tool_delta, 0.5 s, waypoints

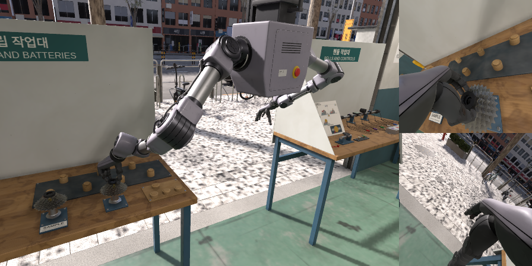R 457 464 1616, 0 100 0, -62 0 79, 96, tips 15 -12 123, 26 105 124, 5 106 125, -16 106 122, -40 102 103. L -362 549 933, 1 100 0, 88 -1 -48, 43, tips 15 -18 124, 23 -76 125, 5 -76 126, -11 -40 66, -27 -38 59. Base. Camera 666, 1 33 94, 100 -3 0

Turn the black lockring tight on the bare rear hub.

R500500500 L499498500501500387501t500500500i500499500m500500500r500500500l500500499 B500500500
